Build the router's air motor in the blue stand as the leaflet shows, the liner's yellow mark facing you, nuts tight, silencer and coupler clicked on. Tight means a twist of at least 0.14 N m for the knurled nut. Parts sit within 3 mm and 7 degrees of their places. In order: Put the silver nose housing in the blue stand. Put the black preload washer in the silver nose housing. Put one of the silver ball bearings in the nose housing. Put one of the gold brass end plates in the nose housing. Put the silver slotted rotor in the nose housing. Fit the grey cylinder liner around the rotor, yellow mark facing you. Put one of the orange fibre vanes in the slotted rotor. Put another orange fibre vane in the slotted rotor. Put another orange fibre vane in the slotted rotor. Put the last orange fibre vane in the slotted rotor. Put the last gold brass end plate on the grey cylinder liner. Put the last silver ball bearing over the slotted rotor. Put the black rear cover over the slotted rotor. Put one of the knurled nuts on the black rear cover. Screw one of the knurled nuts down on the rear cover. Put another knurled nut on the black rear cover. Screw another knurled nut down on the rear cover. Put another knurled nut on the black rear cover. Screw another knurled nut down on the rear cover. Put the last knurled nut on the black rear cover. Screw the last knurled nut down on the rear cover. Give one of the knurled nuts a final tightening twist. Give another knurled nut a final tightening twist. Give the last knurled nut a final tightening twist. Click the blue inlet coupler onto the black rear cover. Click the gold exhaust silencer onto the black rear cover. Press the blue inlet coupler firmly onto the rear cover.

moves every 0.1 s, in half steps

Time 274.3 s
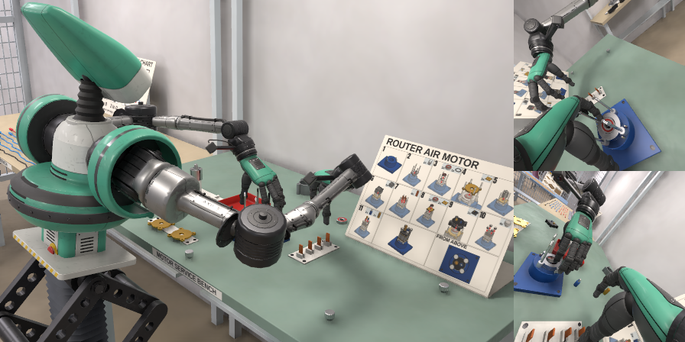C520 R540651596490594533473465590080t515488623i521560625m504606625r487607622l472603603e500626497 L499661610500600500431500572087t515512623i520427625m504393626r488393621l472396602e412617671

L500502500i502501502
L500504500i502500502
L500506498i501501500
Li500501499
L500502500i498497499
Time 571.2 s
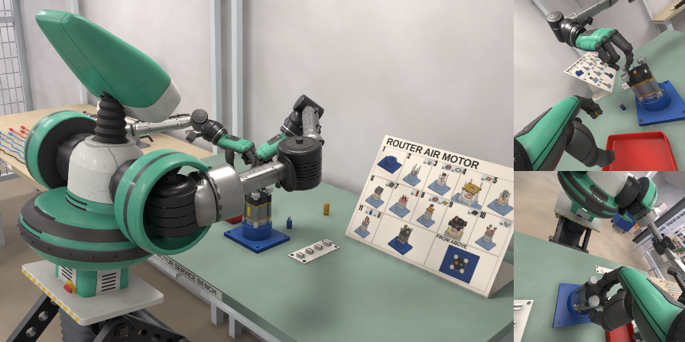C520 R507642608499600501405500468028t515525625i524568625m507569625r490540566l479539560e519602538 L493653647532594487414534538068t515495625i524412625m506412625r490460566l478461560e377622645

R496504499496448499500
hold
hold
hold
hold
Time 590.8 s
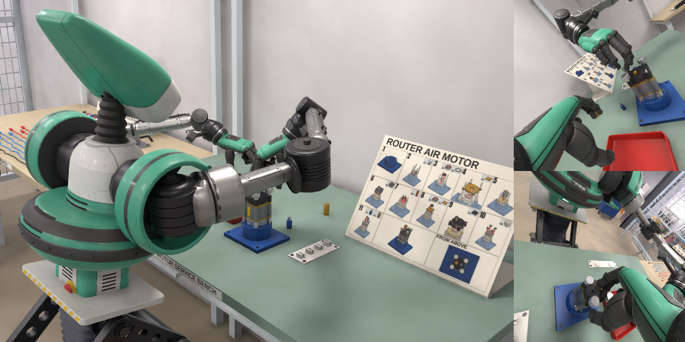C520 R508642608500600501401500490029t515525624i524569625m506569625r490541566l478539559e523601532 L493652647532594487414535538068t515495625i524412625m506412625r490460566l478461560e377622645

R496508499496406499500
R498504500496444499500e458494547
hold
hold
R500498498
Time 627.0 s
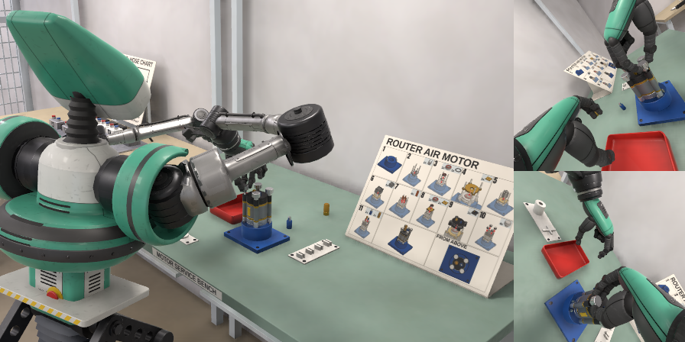C520 R490643609515598492548500588013t514532624i524561625m506561625r490543556l478541551e523583523 L493653647531594487414534537068t515495625i524412625m506412625r490460566l478461560e384622628

R500506498
hold
hold
R500500502498538500500e481484537
R502500502498578500500
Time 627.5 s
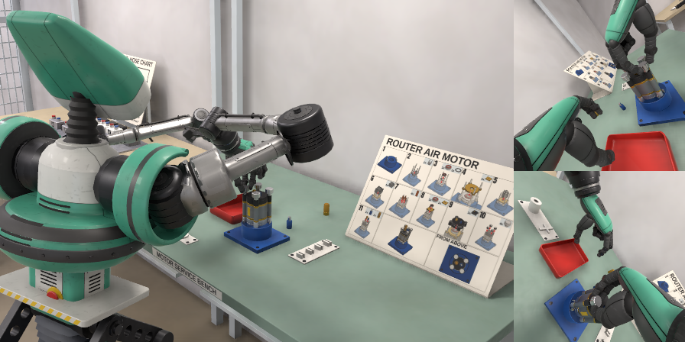C520 R490643609514598490557500582013t514532624i524560625m506561625r490543556l478541551e521582526 L494653647531594487414534537068t515495625i524412625m506412625r490460566l478461560e384622628

R502502502500592498500
R502500502500592498500e457492575
R502500500498592498500e452486568
R502502498498592498500t504514496e440468560
R502500498498592498500e438464549
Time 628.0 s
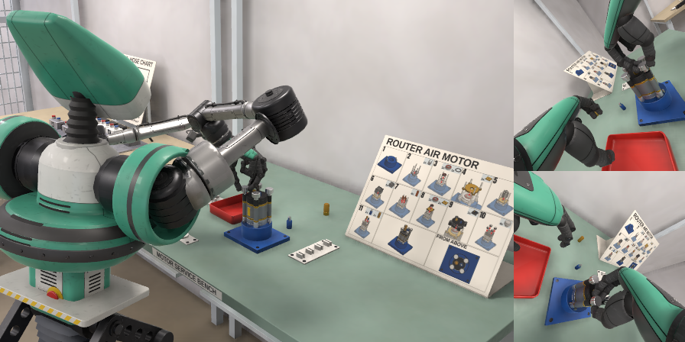C520 R490644609501598482600500509013t514532624i524560625m506561625r490543556l478541551e509577545 L494653647531594487414534537068t515495625i524412625m506412625r490460566l478461560e384622628

R502500498500592500500e447478543
R503500496500592500500
R503500496500584500500e470502531
R500500498498552500500
hold
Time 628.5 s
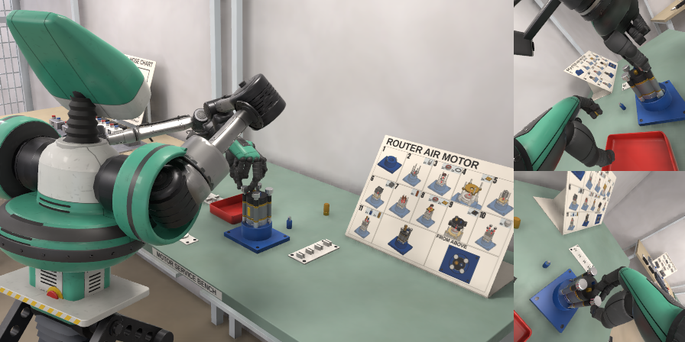C520 R490644609489598486579500439013t515532624i524561625m506561625r490543556l478541551e499574553 L494653647531594487414534537068t515495625i524412625m506412625r490460566l478461560e384622628

R500500498500502500500
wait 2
R500498498t501507498i499496499m500497499
Rt499500500i500499500m500499500
Rt500499500i500501500m500501500
R498496498502492498500t500499500i500502500m500502500
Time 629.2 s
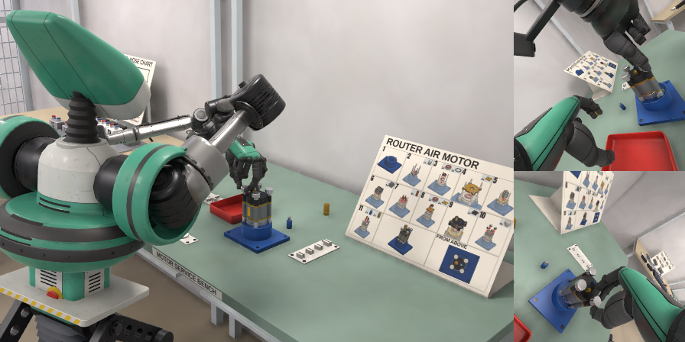C520 R490644609489598486579500438016t515530624i524562625m506561626r490543556l478541551e499574553 L493653647531594487414534537068t515495625i524412625m506412625r490460566l478461560e384622628

R496488497518456491500t500499500i500503500m500503500e509464463
R497484495531418486500t500498500i500503500m500503500e524446429
R497486493526400493500t500494500i500505500m500506500r500498504l500500502e536458419
R499494496510396500500l500499503e545482423
R500498500502396500500t500497500i500503500r500498507l501498506
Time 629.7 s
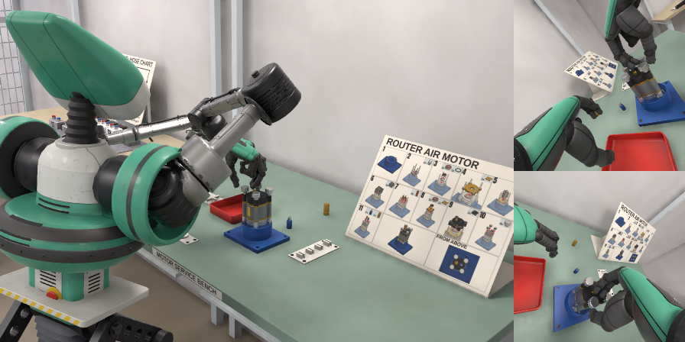C520 R490641608500600500599500515028t515525624i524567625m506568626r490541559l478541553e506566537 L493652647531594487414534537068t515495625i524412625m506412625r490460566l478461560e384622628

R502502500500396500500l500499504e555512417
R500502500500396502500
R500498498500396502500r500500502l500500502e556540409
R500498498500396502500r500500502
R502500500502398502500e541554424
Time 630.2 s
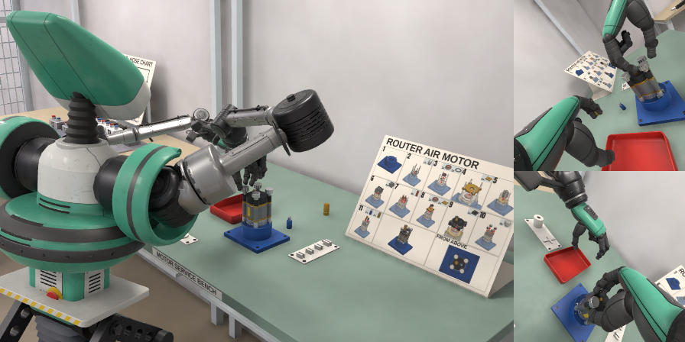C520 R491641608501600499541501591029t515525624i524568625m506569626r490541564l478540558e521574515 L493653647531594487414534537068t515495625i524412625m506412625r490460566l478461560e384622628

R502500500501404504500r500500502l500500502
R502498500500410502500
R502498502500412502500e526564483
R504500503499414504500e524574505
R506502501499412504500l501499500e520578522
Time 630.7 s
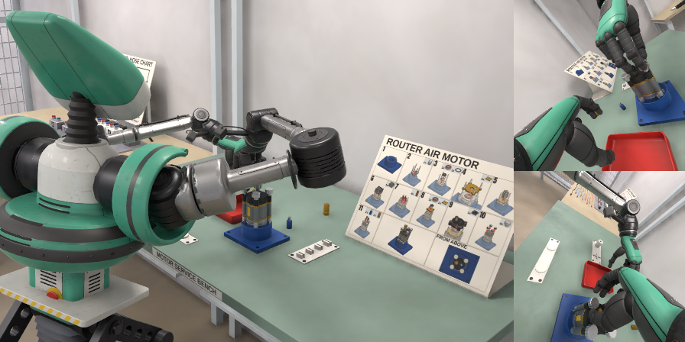C520 R491641609501600500459501591029t515525624i524568625m506569626r490541566l478540559e528590507 L493653647531594487414534537068t515495625i524412625m506412625r490460566l478461560e384622628

R504502499499404504500
R502502498497398504500
R500500502497396504500
R498500502497394504500e483514590
R498502502497394504500
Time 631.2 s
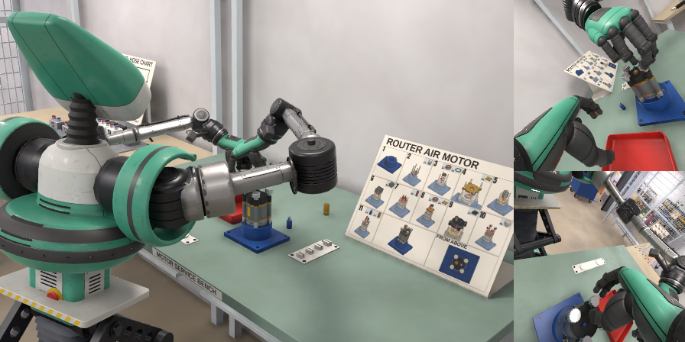C520 R491641609501600501402501517029t515525624i524568625m506569626r490541566l479539559e527599523 L493653647531594487414534537068t515495625i524412625m506412625r490460566l478461560e384622629

R498504500498396502500e465504595
R498504500498396502500e456490591
R498504500496408501500
R498504500496448501500
hold
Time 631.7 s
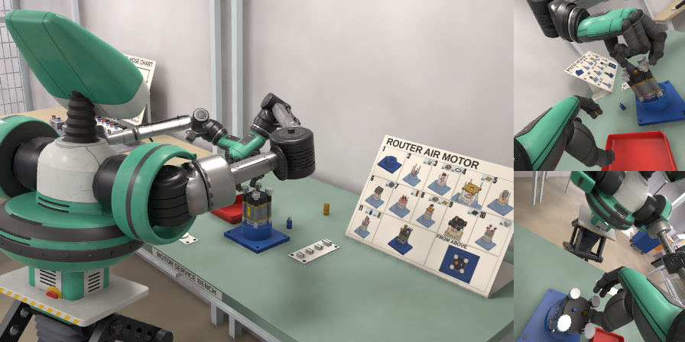C520 R491642609499600501414500448029t515525624i524568625m506569626r490541566l479539559e518599543 L493653647531594487414534537068t515495625i524412625m506412625r490460566l478461560e385622628

R500500498498498500500
hold
hold
hold
R498502500t500504500i499496500m501495499
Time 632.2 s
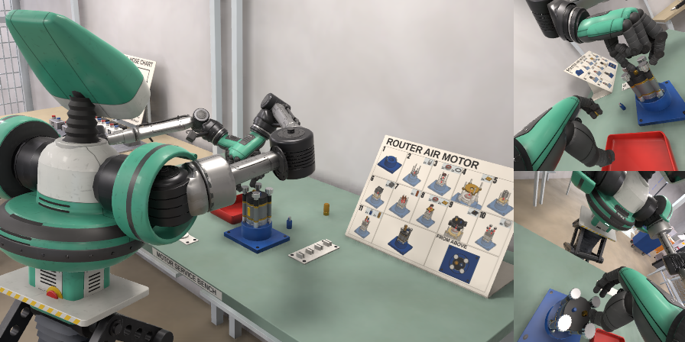C520 R491642609500600500415500448029t515525624i524568625m506569626r490541566l479539559e518599543 L493653647531594487414534537068t515495625i524412625m506412625r490460566l478461560e384622628

Rt500505500i499495500m501494499
R500502500t500505500m500494500
Rt500505500i500495500m500495500
Rt500504500i500495500m500496500
R498500498500506500500t501500500i500498500m500499500
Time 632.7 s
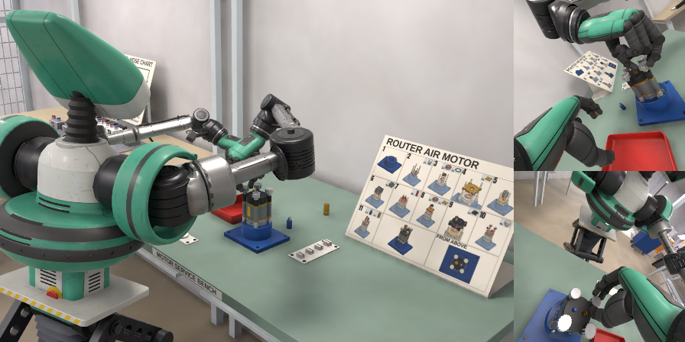C520 R491643609500600500414500448017t515530625i524562626m507562626r490541566l479539559e518600543 L493653647531594487414534537068t515495625i524412625m506412625r490460566l478461560e384622628

R500500498500544498500t501507498i500498499m500496498r500500499e521496465
R502500500500584498500t502515495i499495498m499493497r500500497l500500498
R502500498502602500500t502520493i499492497m499491496l501500497e541496412
R500498498502606500500r500500497
R500498498502606500500t502518494i498491497m500490496r500500497l501501497
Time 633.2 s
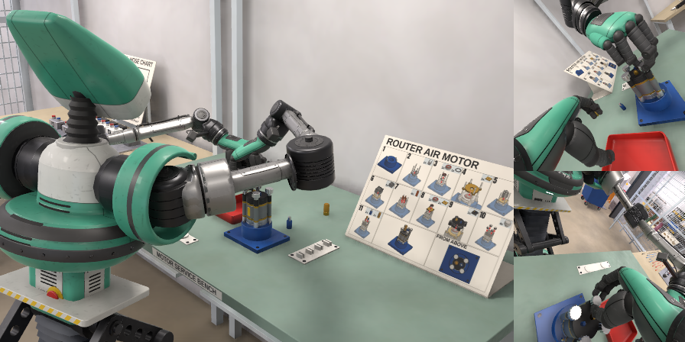C520 R491643609500600499404501526013t514533624i524561625m506561625r491540563l480539557e526599526 L494653647531594487414534537068t515495625i524412625m506412625r490460566l478461560e384622628

R500498500502606500500e520484408
R500498500502604498500r499500497l500500498
R500498500502602498500r499500497l500500498
R500498500502598500500
R500498500502594500500r500501497l500501498e495472473
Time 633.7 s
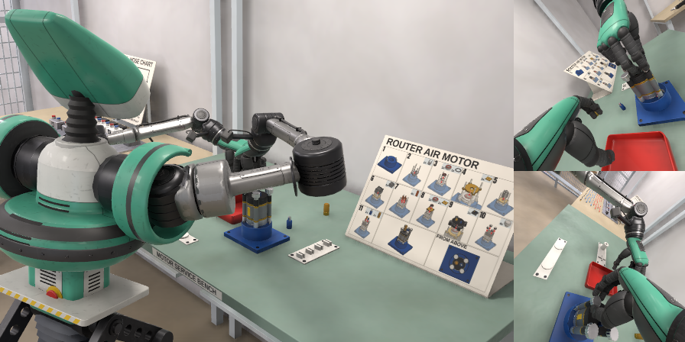C520 R491643608500600499465501594013t515533624i523561625m507560625r490540559l479540553e529594508 L493653647531594487414534537068t515495625i524412625m506412625r490460566l478461560e385622628

R500498500502592498500
R498498500500590498500
R500498500500594498500r500501499l500501499
R500498500500600498500e481456555
R500498502500604498500
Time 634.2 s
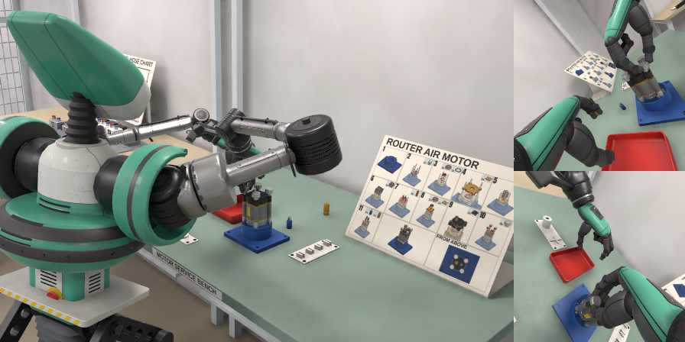C520 R491643608500600500551500586013t515532624i523561625m507560625r490542557l478541552e526585513 L493653647531594487414534537068t515495625i524412625m506412625r490460566l478461560e384622628

R500498502500606498500r500501499l500501499e464458589
R500498502500606498500
R500498500500604498500e449472594
R500498500498604500500
R498498500498606500500e444484581
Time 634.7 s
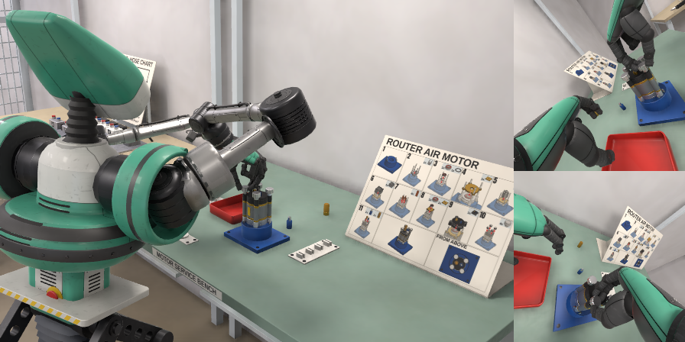C520 R491643608499600500600501504013t515532624i523561625m507560625r490542556l478542551e515577536 L493653647531594487414534537068t515495625i524412625m506412625r490460566l478461560e384622628

R498500500498606500500e434470569
R498498500498606500500e430466558
R498498500500588500500e445480544
R500498500500548500500
hold
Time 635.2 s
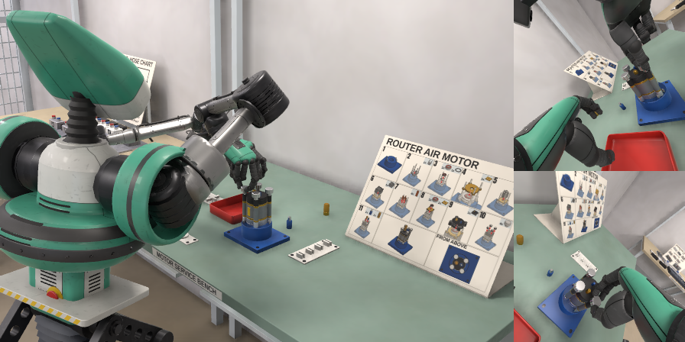C520 R490643609500600500578500438013t514532624i523561625m507560625r490542556l478542551e501572550 L493653647531594487414534537068t515495625i524412625m506412625r490460566l478461560e384622628

hold
hold
R498496498t502511497i499495499m499494498
Rt500502500i500499500m500499500
R500494498t500499500i500501500m500501500
R500494498500494500500t500499500i500501500m500502500
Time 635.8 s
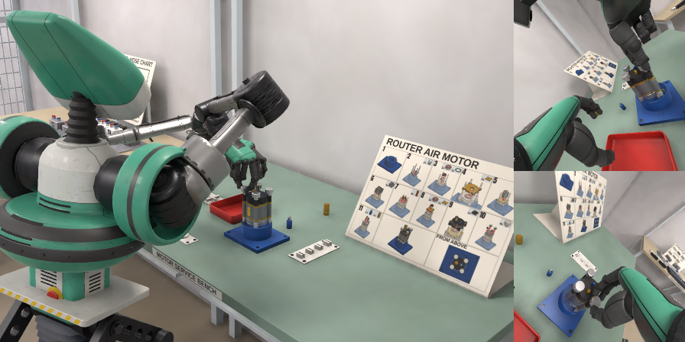C520 R490643609500600500579500438016t515530624i524562625m506561626r490542556l478542551e501572550 L493653647531594487414534537068t515495625i524412625m506412625r490460566l478461560e384622628

R500492500500458500500t500499499i500502499m500502499
R500490500500416502500t500498500i500503500m500503500e521476457
R500492498500398502500t500495500i500506500m500506500r500499502l500499502e532476439
R501496496500396500500m500506500r500499504l500499503e542488431
R500500498500396502500r500497505l501498506
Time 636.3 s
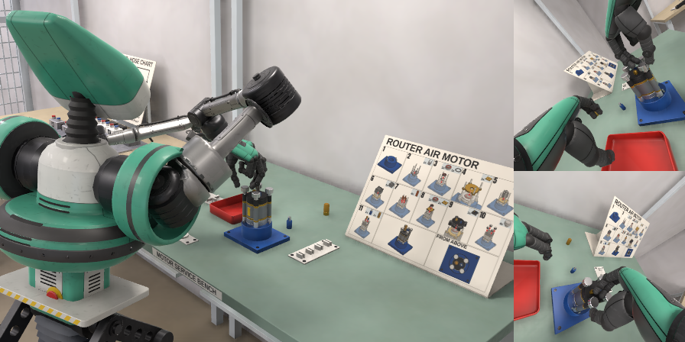C520 R491641608500600500600500505026t514526624i523567625m506567625r490541558l478541552e508568537 L493653647531594487414534537068t515495625i524412625m506412625r490460566l478461560e384622628

R500500500500396502500r500499506l501499503e555514417
R500500500502396502500
R500500500502396502500r500501503l500500502e552536408
R500500498500396502500r500500502
R500500498500398502500r500500502
